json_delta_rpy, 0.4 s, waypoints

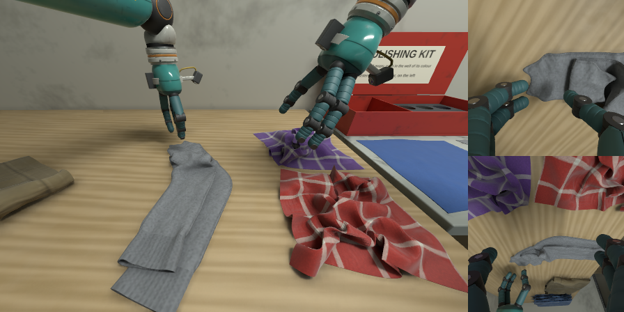R 483 -110 948, -1 47 -88, -100 0 1, 125, tips 0 -72 146, 12 71 146, -12 71 147. L 597 145 878, -6 -3 -100, -85 -52 7, 43, tips 0 31 145, 12 -30 146, -12 -29 146. Base. Head 0 33. Camera 197 0 1055, 84 0 -54, 0 -100 0

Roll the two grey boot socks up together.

{"right": {"position": {"x": 0.1, "y": 0.0, "z": -0.1}, "thumb": {"thumb_x": 0.0, "thumb_y": -0.2, "thumb_z": -0.7}, "index": {"index_x": 0.0, "index_y": 0.5, "index_z": 0.3}, "middle": {"middle_x": 0.0, "middle_y": -0.1, "middle_z": 0.1}}, "left": {"position": {"x": 4.2, "y": 1.9, "z": -44.1}, "rotation": {"roll": 0.2, "pitch": -0.3, "yaw": 0.0}, "grip": 0.35, "thumb": {"thumb_x": 0.0, "thumb_y": -0.6, "thumb_z": 0.0}, "index": {"index_x": 0.0, "index_y": 0.5, "index_z": 0.0}, "middle": {"middle_x": 0.0, "middle_y": -0.4, "middle_z": 0.0}}}
